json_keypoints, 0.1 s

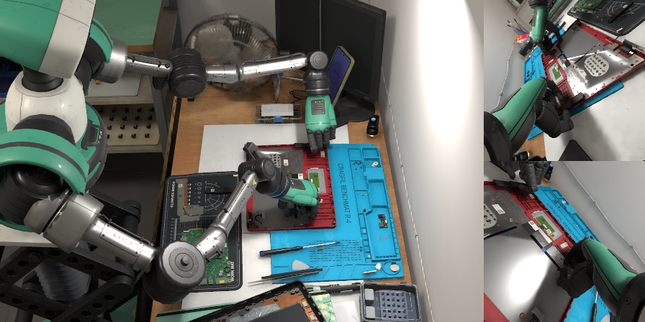R 545 38 7, 1 1 -100, 96 29 1, 1, tips 18 35 106, 18 59 108, 7 44 74, -10 40 66, -21 39 60. L 601 264 18, 3 2 -100, 4 100 2, 11, tips 18 -28 106, 17 -66 108, 7 -44 74, -10 -40 66, -22 -39 59. Base. Camera 446 -1099 1246, -2 73 -68, 100 -3 -6
{"right": {"points": [544.1, 37.5, 127.4, 534.8, 35.4, 7.4, 554.9, 41.4, 7.5], "thumb": [17.8, 35.2, 106.2], "index": [18.2, 58.8, 107.8], "middle": [6.6, 43.7, 74.1], "ring": [-10.0, 40.2, 65.9], "little": [-21.3, 39.2, 59.7]}, "left": {"points": [596.9, 261.9, 137.9, 601.7, 280.1, 18.3, 600.3, 248.8, 17.6], "thumb": [17.7, -28.3, 106.2], "index": [17.5, -65.6, 107.6], "middle": [6.5, -43.6, 74.3], "ring": [-9.6, -39.9, 65.5], "little": [-21.5, -39.0, 59.2]}, "base": [0.0, 0.0, 0.000]}

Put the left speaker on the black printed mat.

{"right": {"points": [544.6, 37.1, 122.4, 533.5, 34.1, 2.4, 554.9, 40.5, 2.4], "thumb": [17.0, 35.1, 106.3], "index": [17.3, 60.7, 109.5], "middle": [6.6, 43.6, 74.2], "ring": [-10.0, 40.2, 65.8], "little": [-21.0, 39.3, 59.8]}, "left": {"points": [597.4, 261.9, 136.5, 602.2, 280.2, 16.9, 600.8, 248.7, 16.2], "thumb": [17.7, -28.0, 106.4], "index": [17.3, -65.0, 108.0], "middle": [6.5, -43.6, 73.8], "ring": [-9.6, -39.9, 65.6], "little": [-21.3, -39.0, 59.2]}}
